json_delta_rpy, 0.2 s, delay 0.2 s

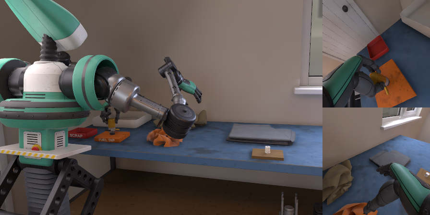R 526 -376 209, 50 28 -82, 50 -87 0, 96, tips 15 -12 123, 21 106 124, 4 106 125, -13 107 122, -28 104 102. L 472 5 92, -1 -3 -100, 6 -100 3, 26, tips 21 -26 124, 25 -65 125, 6 -69 125, -10 -43 56, -22 -42 51. Base. Camera -859 -788 429, 92 36 -18, 36 -93 -4

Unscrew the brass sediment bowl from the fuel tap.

{"left": {"position": {"x": 0.6, "y": 0.1, "z": 0.2}, "rotation": {"roll": 0.0, "pitch": -0.2, "yaw": -8.7}, "grip": 0.34, "thumb": {"thumb_x": 0.5, "thumb_y": 2.4, "thumb_z": 0.1}, "index": {"index_x": 0.1, "index_y": -2.9, "index_z": 0.4}, "middle": {"middle_x": 0.1, "middle_y": -3.3, "middle_z": 0.5}}, "base": {"forward": -0.3, "left": 0.2, "turn_left": 0.0}}
